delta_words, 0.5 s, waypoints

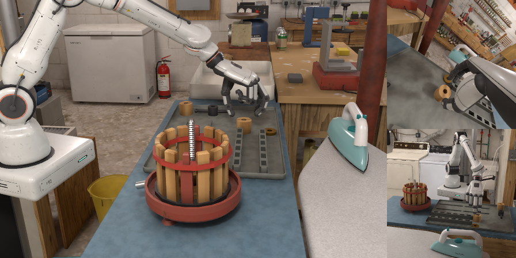R 164 455 1267, 9 100 -1, 99 -9 -14, 64, tips 21 24 177, 34 109 178, 9 110 178, -14 58 93, -31 56 85. Base. Camera 538, -1 38 93, 100 2 0

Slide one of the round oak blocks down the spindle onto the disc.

R down 34 tipaway 0t500500499i500500500m500500500l500500500 B500500500
